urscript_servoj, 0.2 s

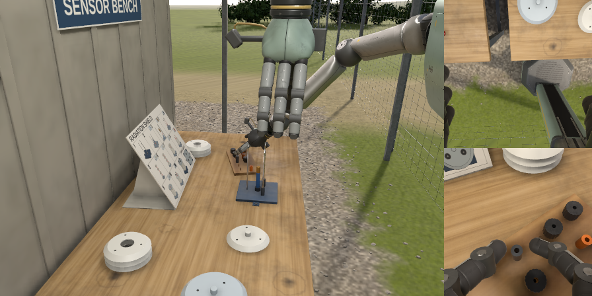R joints 71 50 -125 68 1 -23 -154, 702 -478 72, 73 -16 -66, -18 -98 5, 22, tips 0 -21 145, 23 103 129, 0 19 147, -23 99 132. L joints 156 51 -140 113 -84 36 -134, 447 352 497, 0 0 -100, 0 -100 0, 126, tips 0 76 145, 23 -74 147, 0 -74 147, -23 -74 147. Torso joints 938. Base. Camera 397 915 660, 25 -89 -38, -96 -27 0
servoj([1.2447, 0.8707, -2.1741, 1.1868, 0.0120, -0.4045, -2.6800]) # right
rq_move(210) # right
set_thumb([0.000, -0.021, 0.145]) # right
set_index([0.023, 0.103, 0.129]) # right
set_middle([0.000, 0.019, 0.147]) # right
set_ring([-0.023, 0.099, 0.132]) # right
servoj([2.7314, 0.8920, -2.4416, 1.9702, -1.4641, 0.6334, -2.3352]) # left
rq_move(0) # left
set_thumb([0.000, 0.076, 0.145]) # left
set_index([0.023, -0.074, 0.147]) # left
set_middle([0.000, -0.074, 0.147]) # left
set_ring([-0.023, -0.074, 0.147]) # left
set_torso([0.938])
set_base([0.000, 0.000, 0.0000])

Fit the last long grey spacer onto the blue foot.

servoj([1.2391, 0.8652, -2.1740, 1.1780, 0.0150, -0.4027, -2.6785]) # right
set_ring([-0.023, 0.103, 0.128]) # right
servoj([2.7306, 0.8911, -2.4416, 1.9691, -1.4638, 0.6336, -2.3355]) # left
